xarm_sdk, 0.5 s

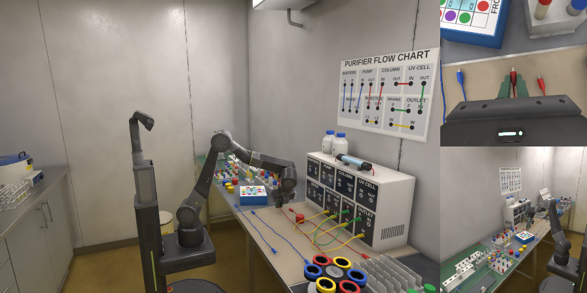R 526 -139 38, 4 50 -87, 100 -7 0, 13. Base. Camera -112 -1289 683, 26 94 -23, 96 -28 -4
arm.set_servo_cartesian([526.4, -138.8, 38.1, 179.8, -30.1, 85.8])
arm.set_gripper_position(98)
base.move(0.0, 0.0, 0.0)

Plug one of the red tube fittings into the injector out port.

arm.set_servo_cartesian([431.6, -106.9, 91.0, 180.0, -30.1, 81.2])
arm.set_gripper_position(0)
base.move(0.0, 0.1, 0.0)
